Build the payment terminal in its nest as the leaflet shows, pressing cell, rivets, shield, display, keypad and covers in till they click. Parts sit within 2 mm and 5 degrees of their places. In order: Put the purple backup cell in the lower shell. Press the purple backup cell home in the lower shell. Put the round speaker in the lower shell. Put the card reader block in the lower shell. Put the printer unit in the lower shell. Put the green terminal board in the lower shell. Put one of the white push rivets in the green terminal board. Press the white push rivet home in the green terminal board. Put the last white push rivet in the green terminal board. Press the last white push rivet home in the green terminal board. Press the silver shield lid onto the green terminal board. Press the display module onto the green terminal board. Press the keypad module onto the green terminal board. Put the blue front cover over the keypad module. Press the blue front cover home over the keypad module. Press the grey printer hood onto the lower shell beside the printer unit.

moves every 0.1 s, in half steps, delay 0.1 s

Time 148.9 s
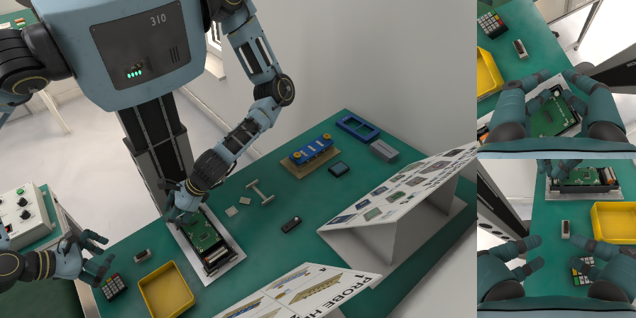C547 R410670328562564546560500420034t519475610i519525610m481525609r481475609e338602360 L444669356441580493488500599016t519516631i519484631m481484631r481516631e518619424

Lm500505500
Lt500495500i500506500m500505500r500495500
Lt500495500i500506500m500505500r500495500
Lt500495500i500506500m500505500r500495500
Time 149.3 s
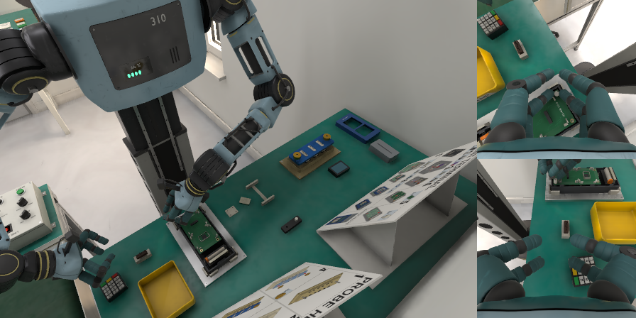C547 R410670328562564546560500420034t519475610i519525610m481525609r481475609e338602360 L444669356441580493488500599005t519511631i519490631m481489631r481511631e518619424

Lt500495500m500505500r500495500
L499502502t500499499i500503498m500502499r500498499
L499508502t500496498i500507497m500506498r500495498
L501512503t500496498i500508496r500494497
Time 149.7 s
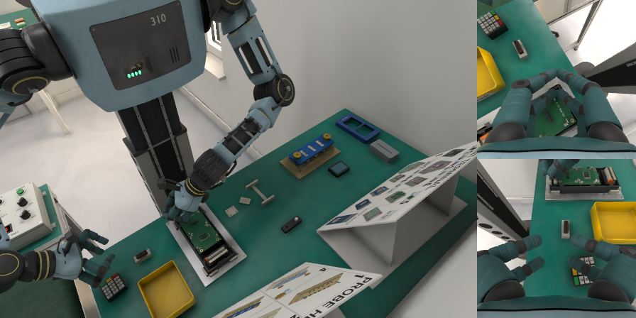C547 R410670328562564546560500420034t519475610i519525610m481525609r481475609e338602360 L444669356441580493488500599000t519507631i519493632m481493631r481507631e518619424

L501514503i500507498
L501514503m500505498r500495498
L501514503
Li500507497
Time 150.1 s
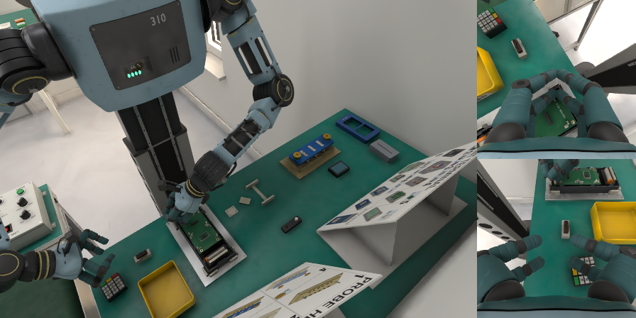C547 R410670328562564546560500420034t519475610i519525610m481525609r481475609e338602360 L444671356440580493488500599000t519507631i519494632m481494631r481506630e517619424

hold
L501506503i500506497
L501500503
L501494503t500497498m500504498
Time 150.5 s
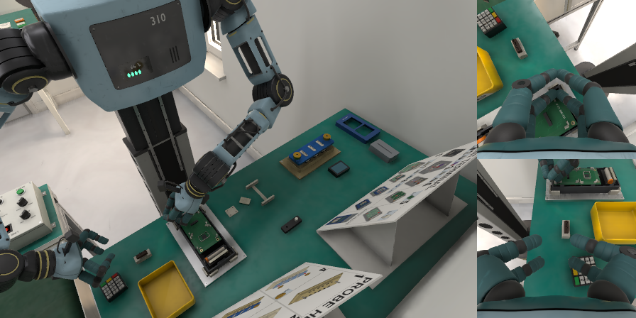C547 R409670328562564546560500420034t519475610i519525610m481525609r481475609e338602360 L444671356441580493488500599000t519507631i519495632m481494631r481506630e517619424

L501490503
L501488503i500505497
L501488503t500497499r500496498
hold
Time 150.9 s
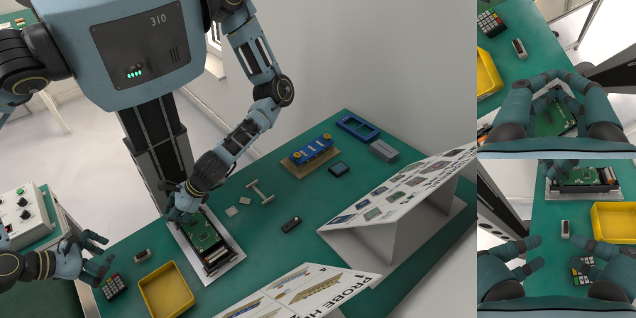C547 R410670328562564546560500420034t519475610i519525610m481525609r481475609e338602360 L444670356441580493488500599000t519507631i519495631m481494631r481506631e517619424

L501494503
hold
L501498503
hold
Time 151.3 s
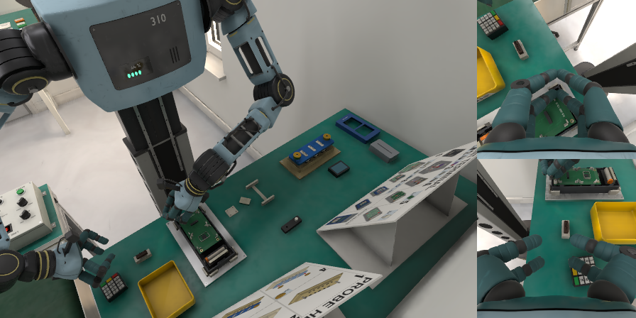C547 R410670328562564546560500420034t519475610i519525610m481525609r481475609e338602360 L444669356441580493488500599000t519507631i519494631m481494631r481507630e517619424

Lt500498499
L510490503497498501500t500499499i500502498m500502499r500498499
L526478503497494501500t500505500i500495500m500496500r500504500
L555474503497490501500t500511500i500488500m500490500r500510500
L589480504500484500500t500511501i500487501m500489501r500511501
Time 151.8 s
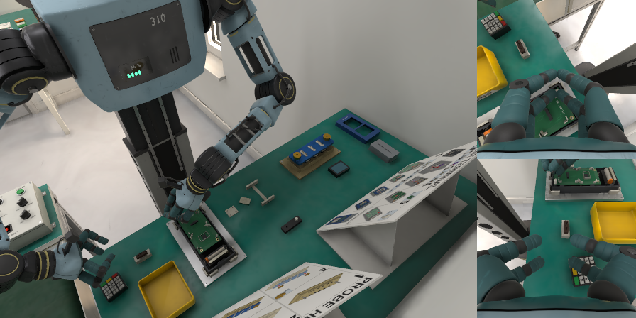C547 R410670328562564546560500420034t519475610i519525610m481525609r481475609e338602360 L446667356441580491486500599001t519509631i519492631m481492631r481508630e518618425

L616490505500480500500i500491500
L633494503500476500500t500503500m500495500
L642496504500474500500i500499500m500498500r500501500
L645498503500474500500t500499500
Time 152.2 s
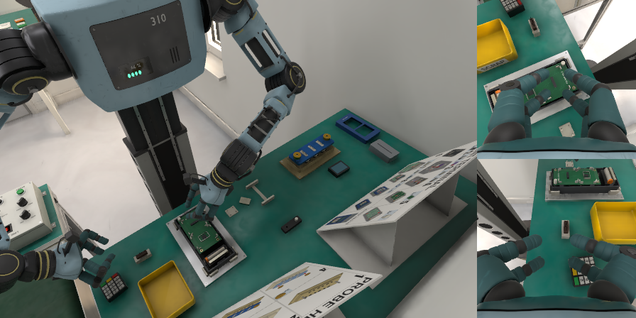C547 R410670328562564546560500420034t519475610i519525610m481525609r481475609e338602360 L464665356442580485476501597021t519519631i519482631m481483631r481518631e526615433

L647498504500474500500
L647498504500474500500i500501500
L647498504500474500500t500499500m500501500
L647498504500474500500
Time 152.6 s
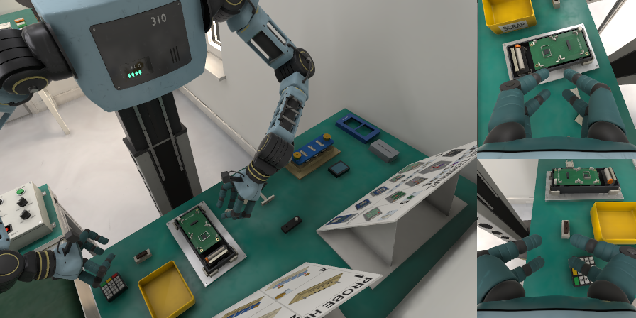C547 R410670328562564546560500420034t519475610i519525610m481525609r481475609e338602360 L487665356444580477462500593020t519518631i519482631m481482631r481517631e533611442

L647498504500474500500
L647498504500474500500e527466529
L641498506500474500500
L633498503500476500500
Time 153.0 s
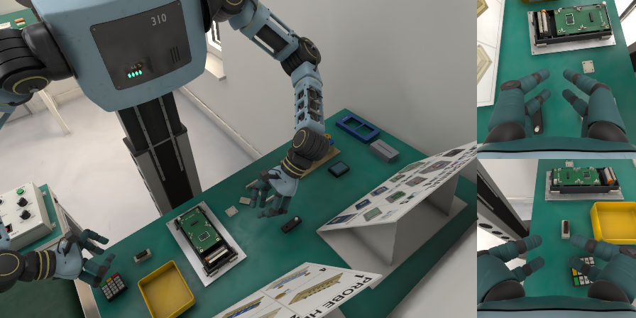C547 R410670328562564546560500420034t519475610i519525610m481525609r481475609e338602360 L509665357447579470450500587019t519517631i519482631m481483631r481517631e538606448

L613504503500478500500
L585516504501484498500
L554520502
L526514503499494497500
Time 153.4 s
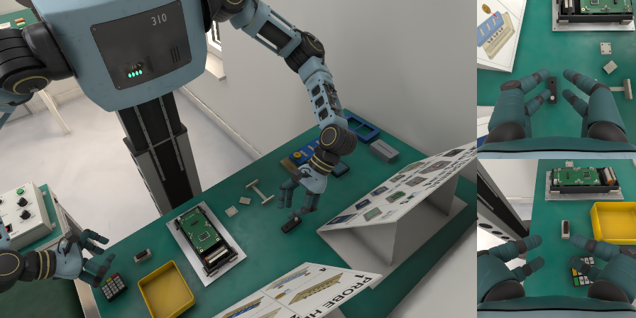C547 R410670328562564546560500420034t519475610i519525610m481525609r481475609e338602360 L527666357451579464441500580019t519517631i519482631m481483631r481517631e540603449

L511506501
hold
hold
L499502502
L499514502
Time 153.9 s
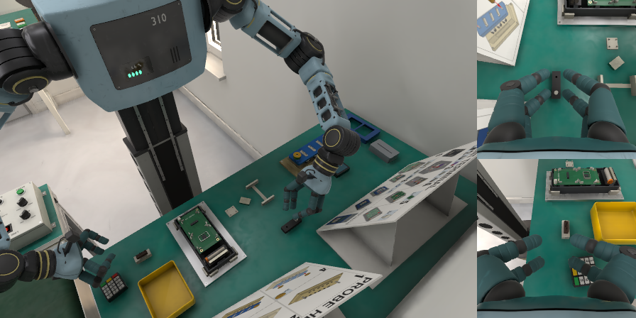C547 R410670328562564546560500420034t519475610i519525610m481525609r481475609e338602360 L529667357452580463439500579019t519517631i519482631m481483631r481517631e540603449

L497530501
L497542501500502500500
L497546501
L498542499
